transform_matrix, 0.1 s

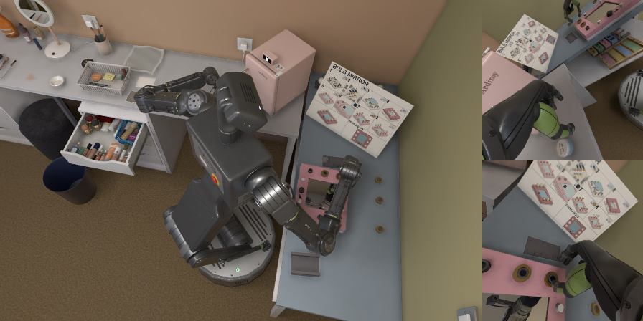R 495 -186 80, 2 2 -100, 89 45 2, 42, tips 15 18 124, 24 75 125, 6 76 125, -10 40 66, -21 39 60. L 254 340 137, -1 0 -100, -78 63 0, 37, tips 15 -12 124, 15 -82 125, 6 -44 74, -9 -41 66, -21 -39 60. Base. Camera -281 -530 1441, 27 41 -87, 84 -55 0
right matrix: -0.452 0.892 0.018 0.495 0.892 0.452 0.016 -0.186 0.006 0.023 -1.000 0.080; gripper: 0.042; thumb: 0.015 0.018 0.124; index: 0.024 0.075 0.125; middle: 0.006 0.076 0.125; ring: -0.010 0.040 0.066; little: -0.021 0.039 0.060
left matrix: -0.630 -0.776 -0.006 0.254 -0.776 0.630 -0.003 0.340 0.006 0.003 -1.000 0.137; gripper: 0.037; thumb: 0.015 -0.012 0.124; index: 0.015 -0.082 0.125; middle: 0.006 -0.044 0.074; ring: -0.009 -0.041 0.066; little: -0.021 -0.039 0.060
base: 0.000 0.000 0.000

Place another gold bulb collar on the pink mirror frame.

right matrix: -0.419 0.908 0.024 0.537 0.908 0.419 0.017 -0.218 0.005 0.029 -1.000 0.072; thumb: 0.015 0.018 0.125
left matrix: -0.630 -0.777 -0.006 0.254 -0.777 0.630 -0.003 0.340 0.006 0.003 -1.000 0.137; ring: -0.010 -0.041 0.066; little: -0.021 -0.039 0.059
